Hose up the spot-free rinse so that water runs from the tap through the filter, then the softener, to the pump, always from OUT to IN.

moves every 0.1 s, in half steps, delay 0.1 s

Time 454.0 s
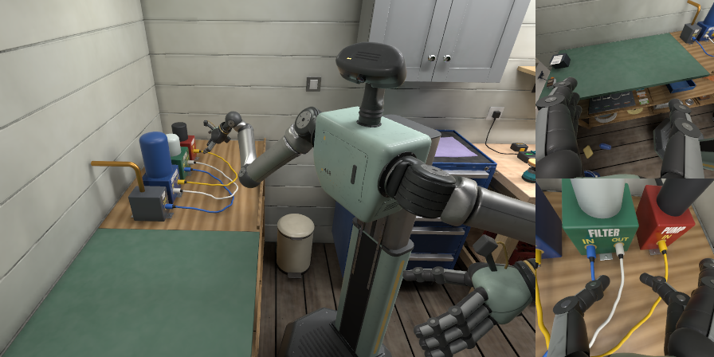C531 R425670617438574526513477596043t500469645i523600631m500530646r477602630e480662533 L562609338414550513523515596126t500576645i523426647m500426647r477426647e672611374

R522480494498500498500r500501499e478478488
hold
R500498498
hold
hold
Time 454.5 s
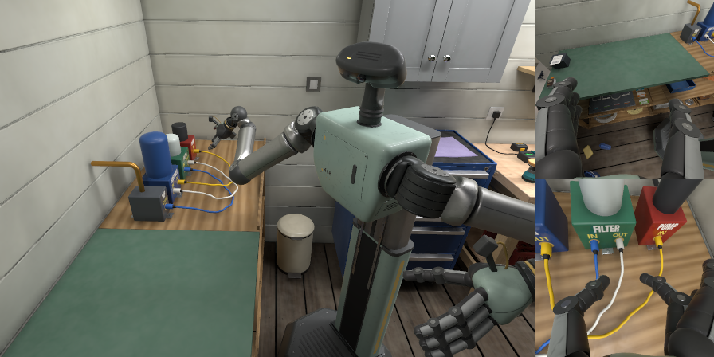C531 R430665615439575526513477597043t500469645i523602629m500530646r477601631e473656528 L562609338414550513523515596126t500576645i523426647m500426647r477426647e672611374

hold
hold
hold
hold
hold
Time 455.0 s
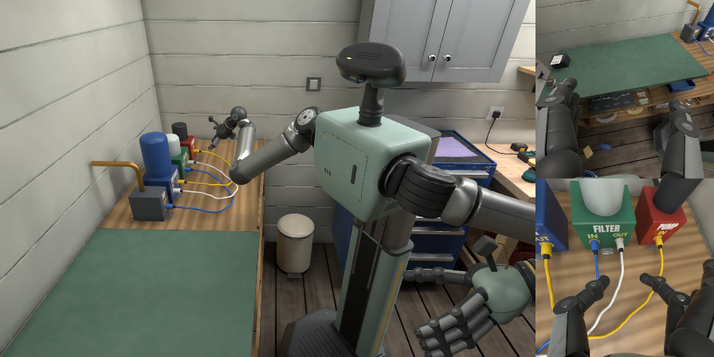C531 R430665615439575526513477597043t500469645i523602629m500530646r477601630e473656528 L562609338414550513523515596126t500576645i523426647m500426647r477426647e672611374

hold
hold
hold
hold
hold
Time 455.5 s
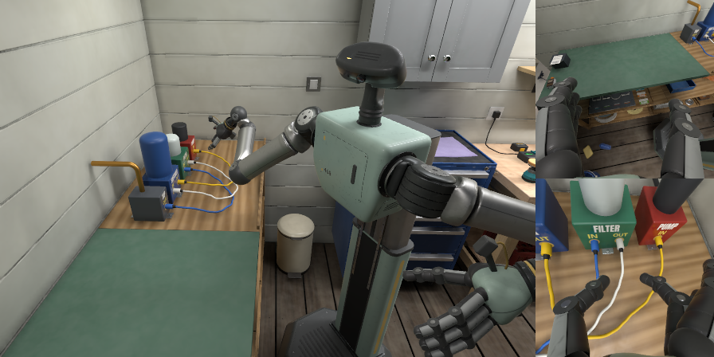C531 R430665615439575526513477597043t500469645i523602629m500530646r477601630e473656528 L562609338414550513523515596126t500576645i523426647m500426647r477426647e672611374

done
